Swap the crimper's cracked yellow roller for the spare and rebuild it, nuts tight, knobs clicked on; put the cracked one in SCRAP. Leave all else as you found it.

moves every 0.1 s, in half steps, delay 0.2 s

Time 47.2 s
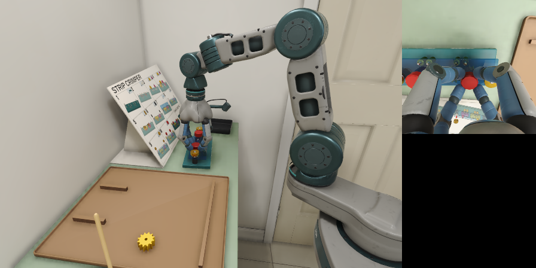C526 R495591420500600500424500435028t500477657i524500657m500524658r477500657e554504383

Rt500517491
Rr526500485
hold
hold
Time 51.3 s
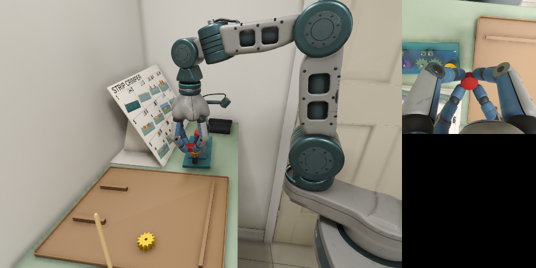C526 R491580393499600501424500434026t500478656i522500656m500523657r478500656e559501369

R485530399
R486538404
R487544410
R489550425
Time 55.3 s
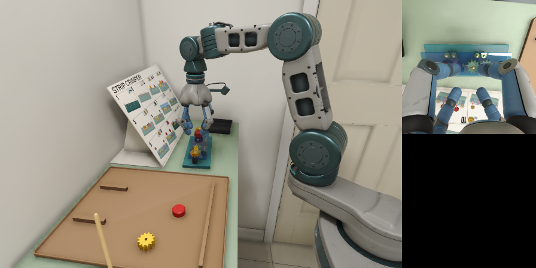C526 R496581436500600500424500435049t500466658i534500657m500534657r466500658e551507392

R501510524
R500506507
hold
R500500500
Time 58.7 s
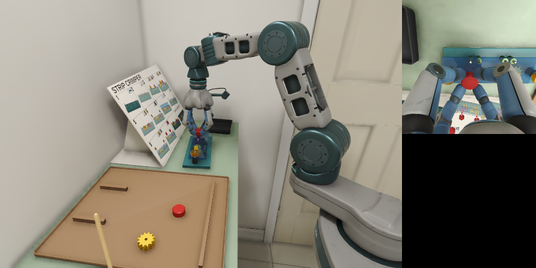C526 R497589445500600500424500435026t500479656i523500657m500523657r479500657e549510397

hold
R500496500
R500488500
R499476497500502500500
R499468494500506500500
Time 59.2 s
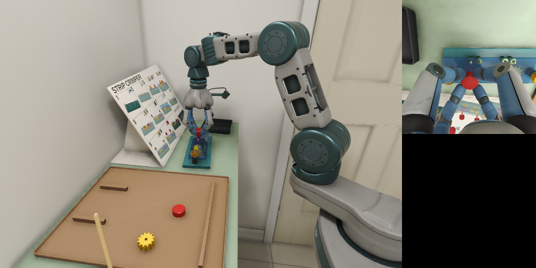C526 R497588445500600500424500435026t500479656i523500657m500523657r479500657e549510397

R497468482500518500500
R496474465500534500500
R493484439500558500500
R491492419500578500500
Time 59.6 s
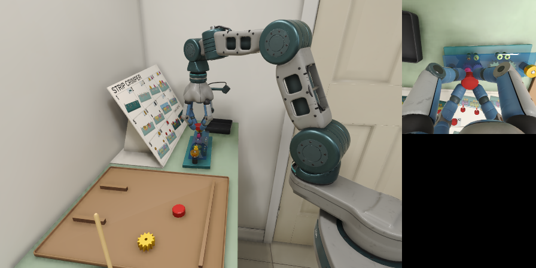C526 R497582444500600500420500440026t500479656i523500657m500523657r479500657e550509395

R489498404500592500500
R487502398498600499500
R488504397498602499500
R488510397498600499500
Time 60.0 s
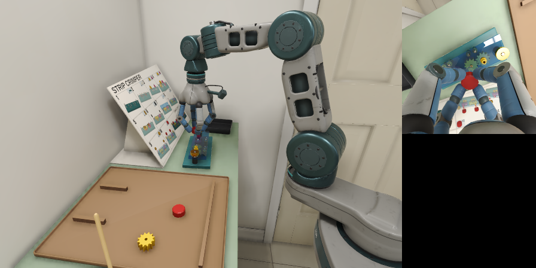C526 R495580425499600501400499497025t500479656i523500657m500523657r479500657e552504379

R487520398500600500500
R488530401500598500500
R490540405498594499500
R491546412498586499500
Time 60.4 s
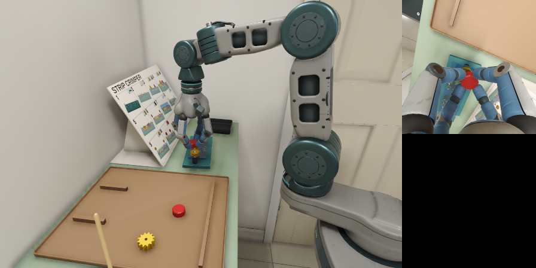C526 R492583406500600501419499558025t500479656i523500657m500523657r479500657e553502369

R492548429500570500500
R494548449500550500500t500517492i472501484m500470483r528501484
R498544473499528502500
R500538488499512502500
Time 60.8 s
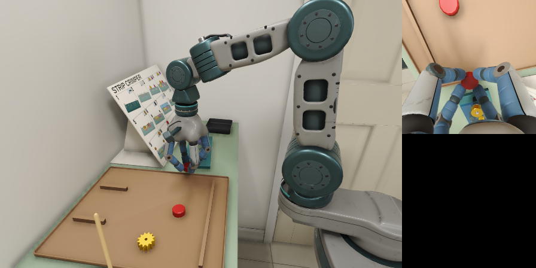C526 R490592387501600501468500595025t500479656i523500657m500523657r479500657e551501358

R499526497500506500500
R500516500t500514494i478501489m500477488r522501489
Rt500505498i492500497m500492497r508500497
R502500501499498502500t500499500i501500500m500501500r499500500
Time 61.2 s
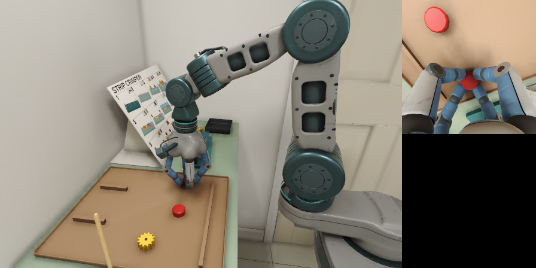C526 R490601383501600500482500598026t500479657i523500657m500523657r478500657e548502357

R500500500t500497500i503500500m500503500r497500500
Rt500495500i505500500m500505500r495500500
Rt500490500i510500500m500510500r489500500
Rt500491500m500508500r491500500
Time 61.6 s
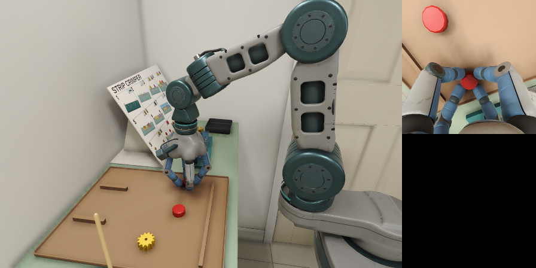C526 R490601383500600500481500598030t500476657i525500657m500525657r476500658e548502357

Ri505500500m500505500
Rt500498500m500501500r498500500
R500496500
R500490500
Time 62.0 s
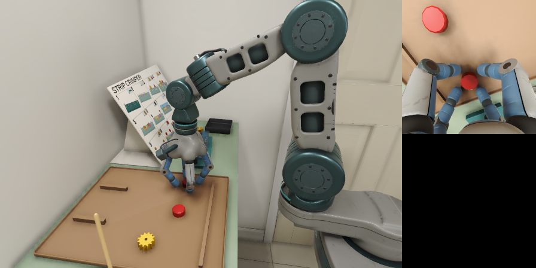C526 R490601383500600500481500598048t500466657i534500657m500534657r467500658e548502357

R500478500
R500464500
R501452503500506500500
R502446508500516500500
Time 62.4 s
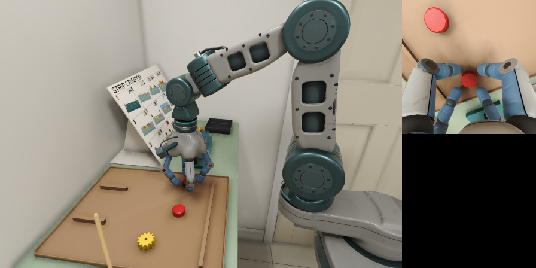C526 R490599383500600500481500598048t500466657i534500657m500534657r466500658e549502357

R502446515500536500500
R503450525501558498500
R505464534501580498500e500500504
R506478539500594500500
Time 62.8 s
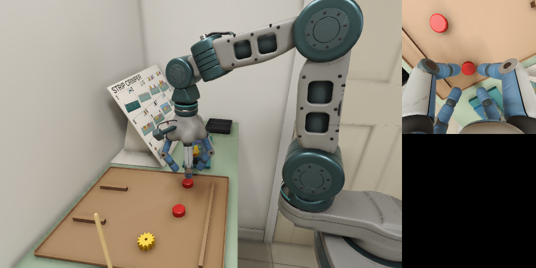C526 R490588385499600500494500600048t500466657i534500657m500534657r466500658e553501355

R506490544500600500500
R507496542500602500500
R507500542500602500500
R509500543500602500500
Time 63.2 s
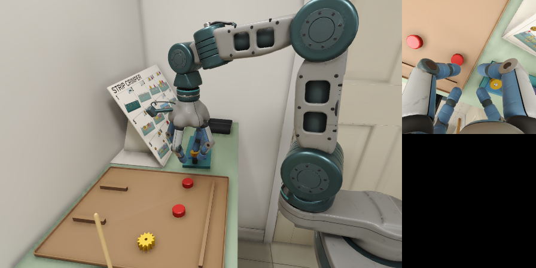C526 R492582393500600500556500583048t500466657i534500657m500534657r466500658e551501356

R508500545502602501500
R507500542502600501500
R506500536500590500500
R506504532500576500500
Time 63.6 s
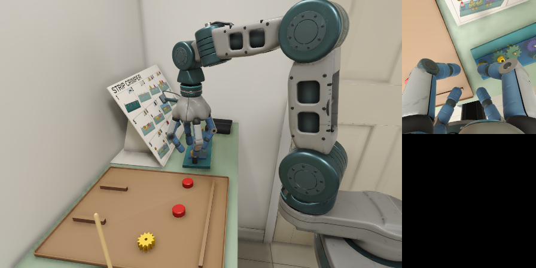C526 R493582403500600500599500512048t500466657i534500657m500534657r466500658e548502359

R504506521501552498500
R503508511503528499500
R501508506502512501500
R501504503500504500500
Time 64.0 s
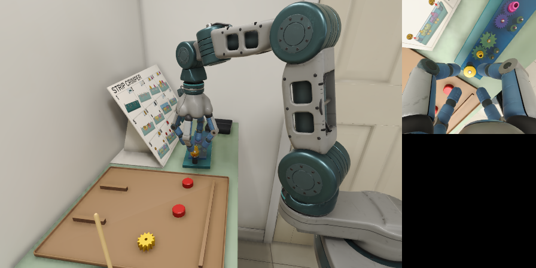C526 R494583409500600500594500467048t500466657i534500657m500534657r466500658e546503361

hold
R498500499
hold
hold
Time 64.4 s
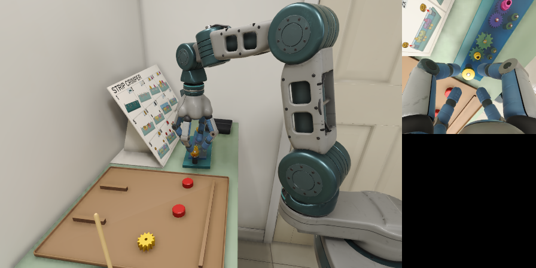C526 R495584410500600500592500461048t500466657i534500657m500534657r466500658e545503361

R500502500500506500500t500503500i497500500m500497500r504500500
R500506500500512500500t500504500i496500500m500495500r505500500
R500516500500516500500t500504500r505500500
R500522500500516500500t500504500i496500500m500496500
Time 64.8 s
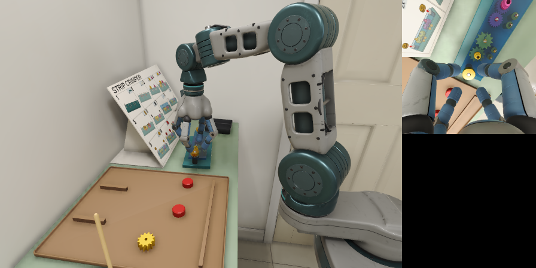C526 R494584410500600500591500458044t500469657i532500657m500531657r469500658e545503361

R500526500500510500500t500502500m500497499r504500499
R500526500t500508497i488500496m500487495r514500495
R500520500500502500500t500503499i496500498m500495498r506500498
R500512500t500508497i487500495m500487495r513500495
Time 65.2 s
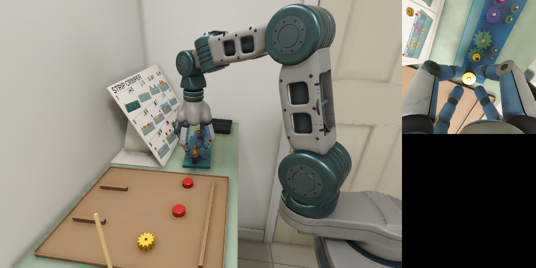C526 R494589410500600500587500451036t500472657i528500657m500527657r473500657e544504361

Rt500496502i505500503m500506503r492500503
Rt500496502m500508503r491500503
Ri507500503m500510504r489500503
Rm500505502r495500501
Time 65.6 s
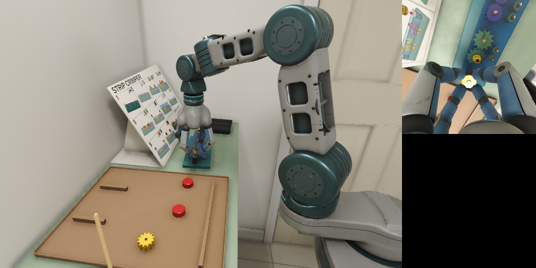C526 R494591410500600500587500450027t500476656i523500656m500522655r478500656e544504362

Ri501500500m500501500r499500500
R500500500500498500500t500505500i495500500m500494500r505500500
R500500500499496502500
R500500500499494502500t500505500i495500500r505500500
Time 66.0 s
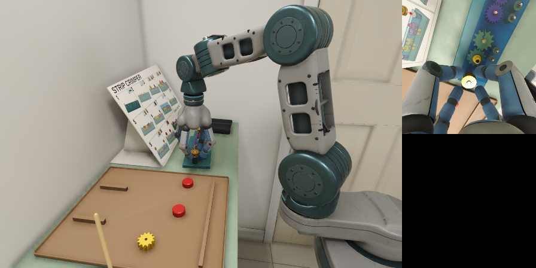C526 R494591410500600500587500450036t500473657i528500658m500528658r471500658e544504362

R500500500502494501500t500504500i495500500m500495500r506500500
R500500500500472500500t500501500i499500500m500498500r503500500
R500500500500436500500t500504498i494500497m500493497r506500497
R500500500500406500500t500508496i487500494m500487494r512500494
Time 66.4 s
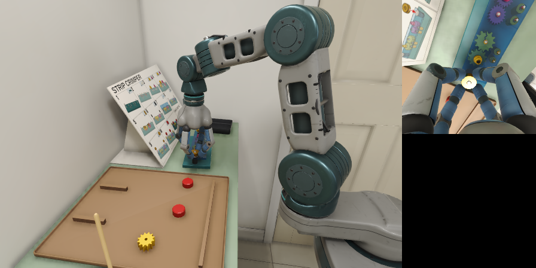C526 R494591410500600500590501456024t500479658i522500658m500522658r477500658e544504362

R500500500500392500500t500513494i481500490m500480490r519500490
R500500500500388500500t500513494i480500490m500479489r519500490
R501500498500386500500
R501500498500386500500
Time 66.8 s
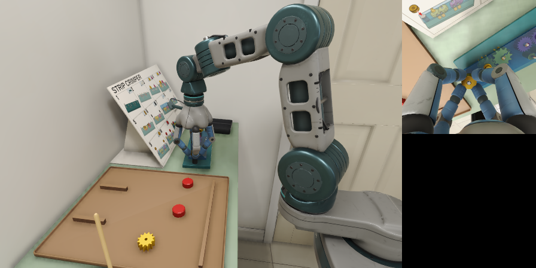C526 R494592410500600500597500523021t500480657i520500657m500520657r480500656e545504363

R500500500500386500500
R500500500500386500500
R500500500500386500500
R500500500500386500500
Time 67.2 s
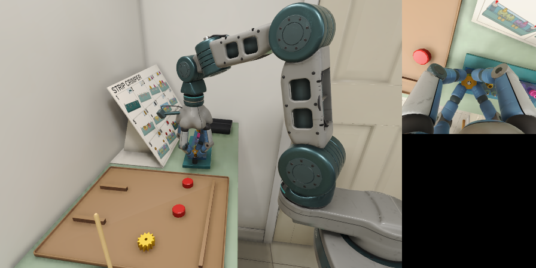C526 R494592410500600501539500592020t500481656i520500657m500520657r480500656e547503366

R500500500500386500500e514498523
R500500500498386499500
R502500501498386499500
R500500500500388500500
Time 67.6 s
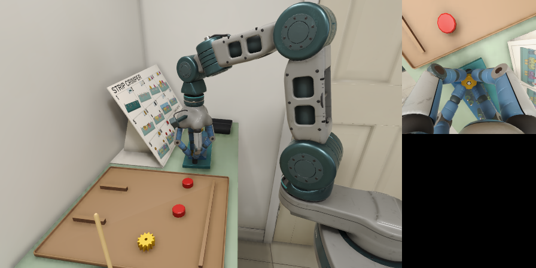C526 R494592410500600501467499594020t500481656i519500657m500520657r480500656e549503369

R500500500500388500500
R500500500500386500500
R500500500500386500500
R500500500500386500500
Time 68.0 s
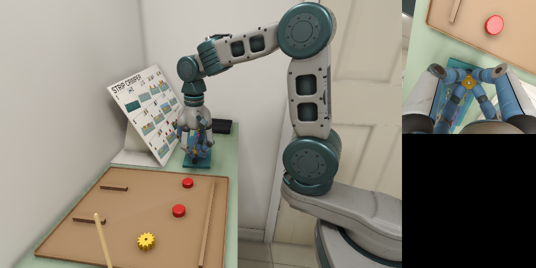C526 R494592410500600500408500539020t500481656i519500656m500520657r480500656e552502372

R499500502500386500500
R500500500500386500500
R500500500500386500500
R500500500500386500500
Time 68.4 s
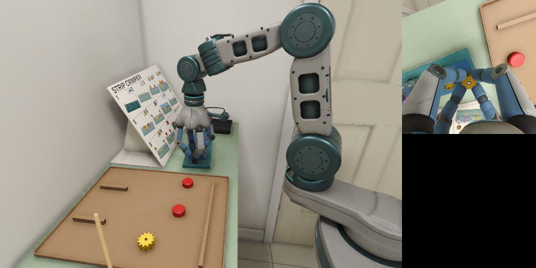C526 R494591410500600500409500458020t500481656i520500657m500520657r480500656e554503376

R500500500500386500500
R500500500500386500500
R500500500500386500500
R500500500500412500500t500506497i490500496m500489495r509500496
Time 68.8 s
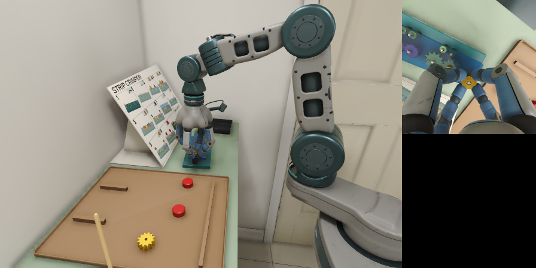C526 R494591410500600500481500402020t500481656i519500657m500520657r480500656e556503380

Rt500501500i499500500m500501500r499500500
R500500500502516501500t500498500i502500500m500502500r498500500
R500500500502568501500t500496500i504500500m500504500r496500500
R500500500500600500500
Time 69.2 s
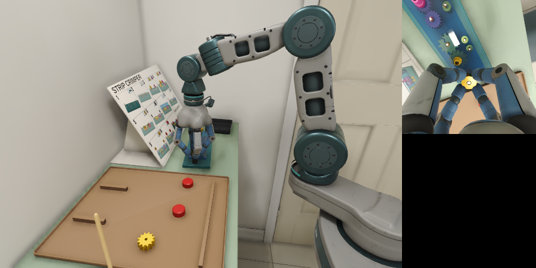C526 R494591410500600500518500402023t500480657i521500657m500521657r479500657e556503381

R500500500500612500500
R500498500500614500500t500498500i502500500m500502500
R498498499500614500500t500498500i502500500m500502500r499500500
R500500500500614500500t500498501i502500500r498500501
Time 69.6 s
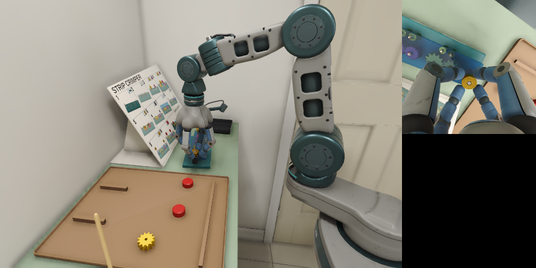C526 R494591410500600500440500420030t500476657i524500657m500525657r475500657e555503378

R500500500500614500500
R500500500500612500500m500501500
R500500500500612500500i501500500
R500500500500614500500
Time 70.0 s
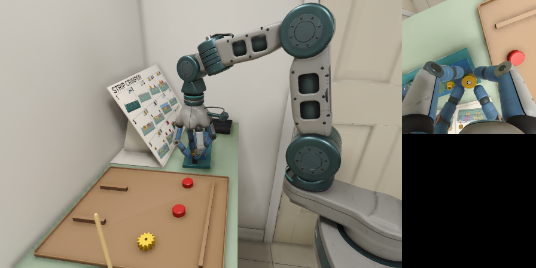C526 R494591410500600500400500491034t500474658i526500657m500526657r474500657e553502375

R500498500500614500500
R500498500500614500500
R500500500500614500500
R500500500500614500500
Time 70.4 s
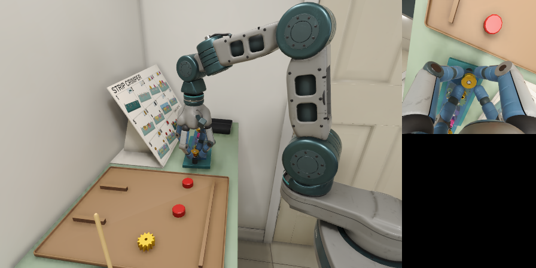C526 R494591410500600500420500560034t500474658i527500657m500527657r474500657e551502372

R500500500500614500500
R500500500500612500500
R500500500500612500500
R500500500502614501500
